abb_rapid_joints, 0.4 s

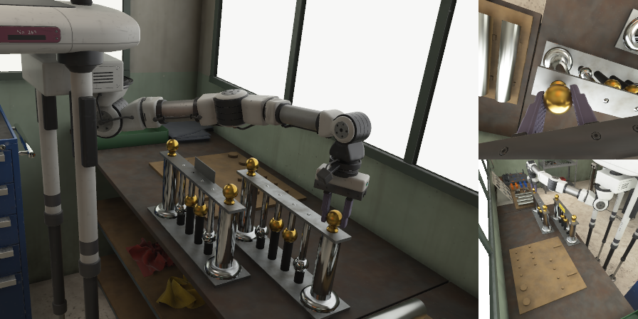R joints 42 102 93 45 80 97 68, 530 -617 1061, 0 0 -100, -42 91 0, 36. Torso joints 683. Base. Camera -270 -1229 1563, 59 72 -36, 79 -60 9
MoveAbsJ [42.1,102.1,92.9,44.9,79.5,96.6,67.9], vmax, fine, tool0;
g_MoveTo 35.7;
Set_torso [683.1];
Set_base [0.0,0.0,0.0];

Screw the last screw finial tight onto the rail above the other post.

MoveAbsJ [41.8,101.5,91.3,45.3,81.2,97.1,117.2], vmax, fine, tool0;
g_MoveTo 0.0;
